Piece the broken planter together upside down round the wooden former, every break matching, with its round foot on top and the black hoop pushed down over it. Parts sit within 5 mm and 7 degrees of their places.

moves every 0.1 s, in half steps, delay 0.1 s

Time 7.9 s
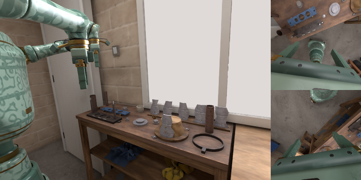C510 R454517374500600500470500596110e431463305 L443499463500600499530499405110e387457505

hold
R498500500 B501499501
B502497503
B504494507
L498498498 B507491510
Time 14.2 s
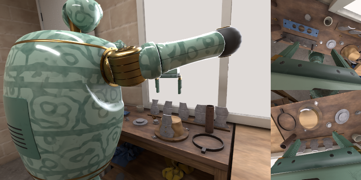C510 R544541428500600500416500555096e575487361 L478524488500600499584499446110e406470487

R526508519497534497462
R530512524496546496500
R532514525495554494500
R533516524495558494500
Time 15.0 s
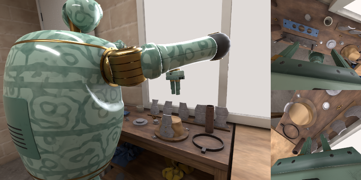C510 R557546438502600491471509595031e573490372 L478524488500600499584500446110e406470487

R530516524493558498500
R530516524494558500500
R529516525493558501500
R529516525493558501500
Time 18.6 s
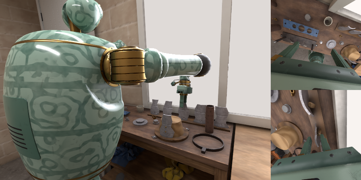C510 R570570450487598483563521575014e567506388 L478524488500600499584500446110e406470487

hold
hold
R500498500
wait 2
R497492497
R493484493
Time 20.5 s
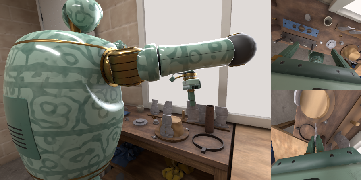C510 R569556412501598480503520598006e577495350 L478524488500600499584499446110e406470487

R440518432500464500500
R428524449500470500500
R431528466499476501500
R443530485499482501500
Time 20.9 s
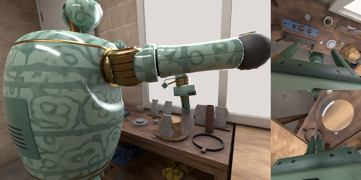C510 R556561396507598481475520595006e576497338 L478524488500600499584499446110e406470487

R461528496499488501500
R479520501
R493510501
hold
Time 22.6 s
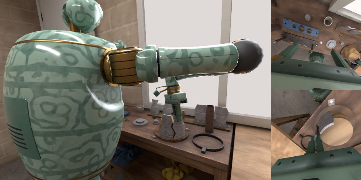C510 R548569398508598480466521592006e577500345 L478524488500600499584500446110e406470487

R495500510
R497500506
R497502503
R497500503
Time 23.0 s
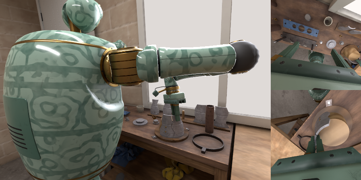C510 R547569400508598480466521591006e577500348 L478524488500600499584500446110e406470487

hold
hold
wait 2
R500500500500500500538
hold
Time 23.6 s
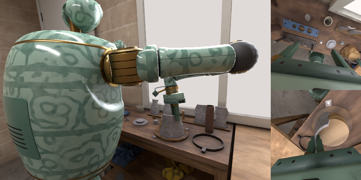C510 R547569401508598480466522591006e577500349 L478524488500600499584500446110e406470487

hold
R499500499
R497494500
R497482503
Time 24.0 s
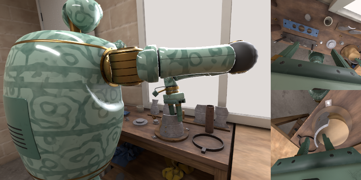C510 R547569401508598480466522591044e577500349 L478524488500600499584500446110e406470487

R497466506
R495452507
R502450511500504500500
R517462512500510500500
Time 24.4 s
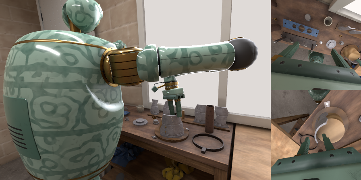C510 R546562402508598480466521592044e577497349 L478524488500600499584500446110e406470487

R538474514501520501500
R559482517503530500500
R574486519503538500500
R580490522503542500500
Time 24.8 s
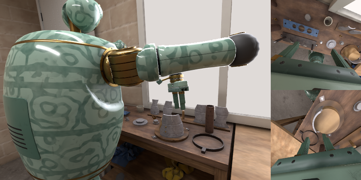C510 R552556405505598480476520595044e577495348 L478524488500600499584500446110e406470487

R583490522503544500500
R583490522503542500500
R584490523504542499500
R585490525503542497500
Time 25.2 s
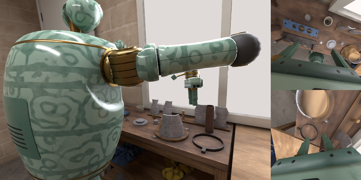C510 R572554410497598482511518598044e577495347 L478524488500600499584500446110e406470487

R585490525503542497500
R585490525503542497500
R583496522503544497500
R577504519503544497500
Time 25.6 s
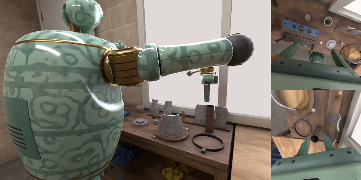C510 R591551416492599486542516589044e576495353 L478524488500600499584500446110e406470487

R569514516503544497500
R552526509502538496500
R534530504502528496500
R517528501502516496500
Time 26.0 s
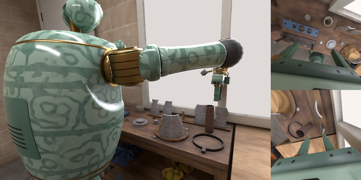C510 R606554420489599490568514572044e576497361 L478524488500600499584500446110e406470487

R507518499
R503506500
R499502501500500500500
R497500500
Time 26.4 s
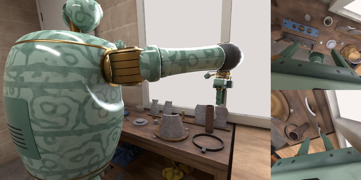C510 R608558420490599492573513567044e576499362 L478524488500600499584500446110e406470487

hold
hold
R500504500
R499512501
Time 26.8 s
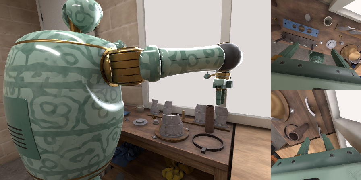C510 R608558420490599492573513567044e576499362 L478524488500600499584500446110e406470487

R499524501503500500500
R499532501
R499534499
R499532499
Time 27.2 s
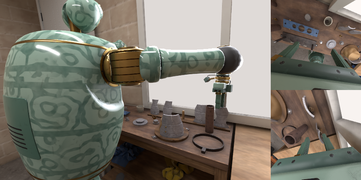C510 R608563421490599493573512567044e576502362 L478524488500600499584500446110e406470487

R499526499
R500516500
R500506500
hold
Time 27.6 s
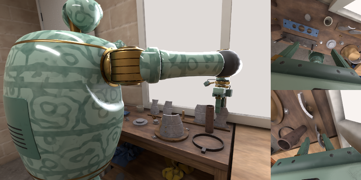C510 R608569421490599493573512567044e576505363 L478524488500600499584500446110e406470487

hold
R499498499500500500460
R499498499500500500460
R499498499500500500473
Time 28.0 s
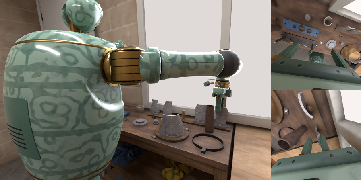C510 R608569420490599493573512567011e576505363 L478524488500600499584500446110e406470487

hold
hold
R500498500
R500494497
R499484493500498500500
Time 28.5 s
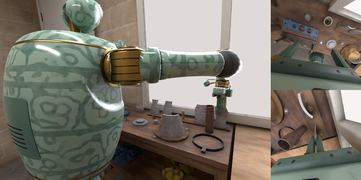C510 R608569420490599493573512567006e576505363 L478524488500600499584500446110e406470487

R501476480500488500500
R507472466500476500500
R512472451499466501500
R512480440499454501500
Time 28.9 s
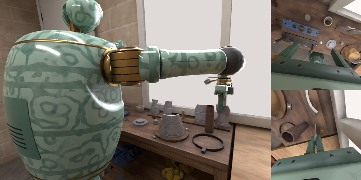C510 R608566418490599492569512571006e576502359 L478524488500600499584500446110e406470487

R503488438497448500500
R485490440496446501500
R470490444496446501500
R454492450497448500500
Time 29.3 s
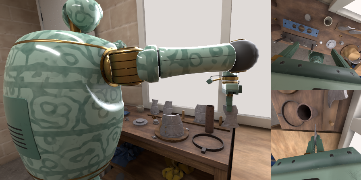C510 R609562403494599487535514593006e577499347 L478524488500600499584500446110e406470487

R442492455499448501500
R435494462497450503500
R432494470496450501500
R432494479497450500500
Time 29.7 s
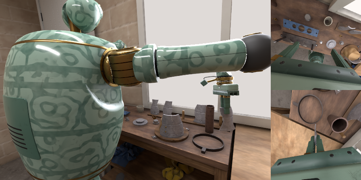C510 R600561394499599485501515599006e575498333 L478524488500600499584500446110e406470487

R433498489497448500500
R435500497497448500500
R439500507499446499500
R443500518499446499500
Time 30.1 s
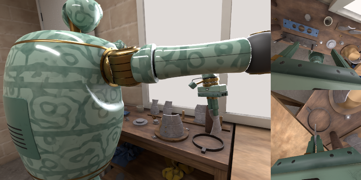C510 R583561390507598484458518589006e573499326 L478524488500600499584500446110e406470487

R445502529497446500500
R449504539499446499500
R451506545500448500500
R453508549500450500500e509488554
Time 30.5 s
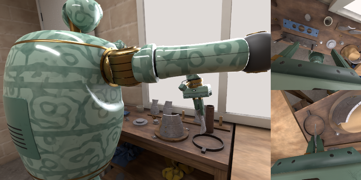C510 R571561396515598487426520564006e575498331 L478524488500600499584500446110e406470487

R460512545499456499500
R466516537501468499500
R476516525501480499500
R485514514500490500500
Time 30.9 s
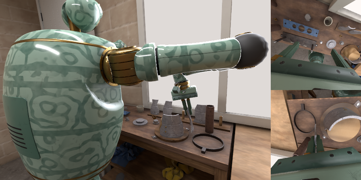C510 R563564405519598491410521538006e576497342 L478524488500600499584500446110e406470487

R491510505500496500500
hold
hold
hold
